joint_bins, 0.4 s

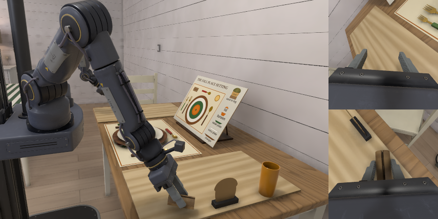R joints 54 40 7 108 13 -18 143, 422 -546 53, 49 -33 -81, -56 -83 0, 37. L joints 40 28 -22 123 104 50 -27, 405 436 152, 81 -12 -57, -49 -67 -56, 79. Torso joints 537. Base. Camera 155 -1030 478, 37 89 -28, 93 -37 4

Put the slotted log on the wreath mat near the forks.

118 112 137 149 116 133 118 1 128 128 128 128 128 128 128 184 128 128 128 128
